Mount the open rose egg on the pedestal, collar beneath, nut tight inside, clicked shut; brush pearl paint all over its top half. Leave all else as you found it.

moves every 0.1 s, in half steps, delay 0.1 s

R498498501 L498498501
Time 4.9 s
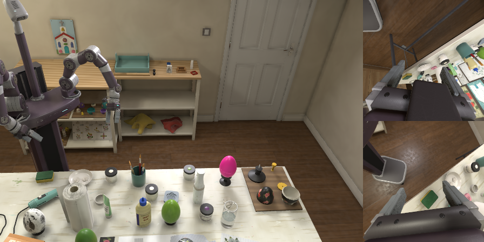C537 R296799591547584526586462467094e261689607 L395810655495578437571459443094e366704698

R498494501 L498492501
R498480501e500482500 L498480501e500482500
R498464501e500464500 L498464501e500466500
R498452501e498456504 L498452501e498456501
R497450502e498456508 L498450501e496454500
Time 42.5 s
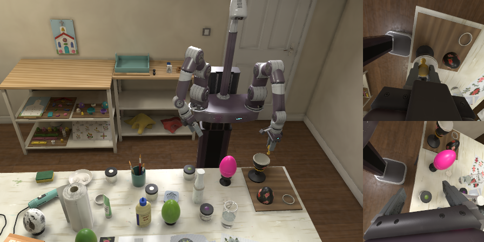C537 R537783599552584485536462415094e526673637 L646793584500600501521501402026e640683630

L465500487498396501500
L469504489499402503500
L476508492499418503500e491512494
Re499498498 L484514494500436500500
L492530498500458500500
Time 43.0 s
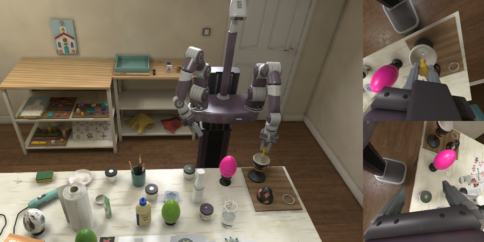C537 R537783599552584485536462415094e526673637 L637795581500600501589501455026e636685627

L496548500498476501500
L498550501497490499500
L501538502e499526484
Re502504503 L501520502500500500500e501518494
hold
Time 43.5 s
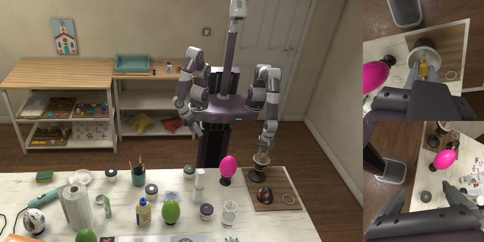C537 R537783599552584485536462415094e526673637 L636806580500600500595500470026e636691621

hold
hold
L502510503
L502520503
L503522501
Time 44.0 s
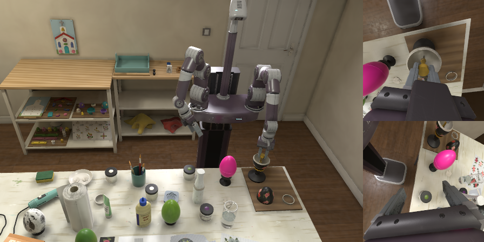C537 R537783599552584485536462415094e526673637 L637808581500600500595500470026e636692620

L503520501
L501512502
hold
hold
hold
L501502502
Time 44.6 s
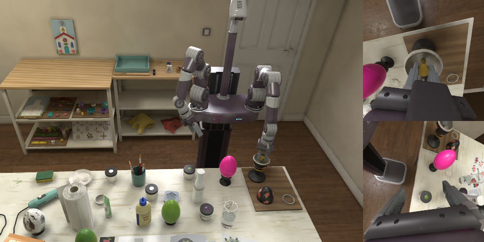C537 R537783599552584485536462415094e526673637 L637812580500600500595500470026e636695618

L500506500
L500506500
L501506502
hold
hold
